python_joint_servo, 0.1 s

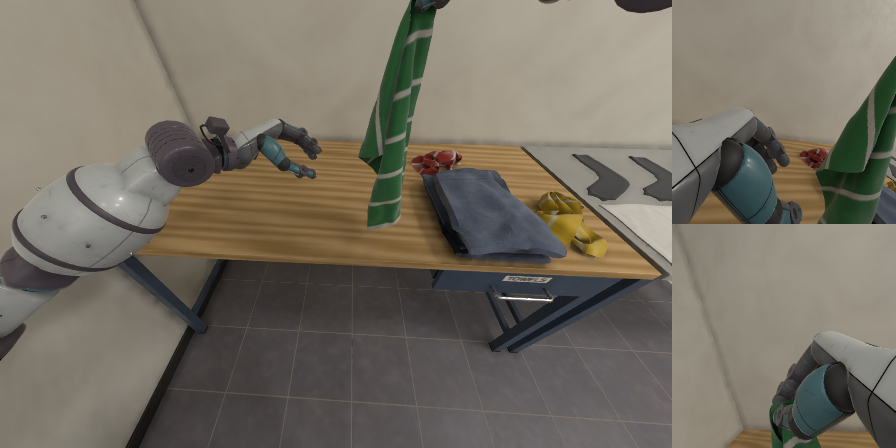R joints 122 61 -66 115 79 -30 73, 740 -90 1332, 19 87 -45, 90 2 43, 0, tips 20 48 153, 30 65 155, 6 59 154. L joints 69 55 -30 126 59 -45 68, 704 108 1060, 16 -80 -58, -97 -1 -25, 50, tips 21 -23 153, 30 -93 155, 6 -94 154. Torso joints 373. Base. Head 5 45. Camera 236 7 1326, 70 6 -71, 9 -100 0
right.servo_j([2.137, 1.063, -1.154, 2.004, 1.382, -0.519, 1.266])
right.gripper.move(0.000)
right.move_thumb(0.020, 0.048, 0.153)
right.move_index(0.030, 0.065, 0.155)
right.move_middle(0.006, 0.059, 0.154)
left.servo_j([1.202, 0.956, -0.524, 2.195, 1.031, -0.783, 1.192])
left.gripper.move(0.050)
left.move_thumb(0.021, -0.023, 0.153)
left.move_index(0.030, -0.093, 0.155)
left.move_middle(0.006, -0.094, 0.154)
torso.move(0.373)
base.move(0.000, 0.000, 0.000)
head.move(0.087, 0.785)

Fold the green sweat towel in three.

right.servo_j([2.134, 1.063, -1.154, 2.006, 1.378, -0.519, 1.268])
right.move_thumb(0.025, 0.077, 0.141)
right.move_index(0.028, 0.043, 0.145)
right.move_middle(0.007, 0.052, 0.150)
left.servo_j([1.187, 0.951, -0.516, 2.190, 1.033, -0.755, 1.191])
left.move_middle(0.005, -0.093, 0.154)
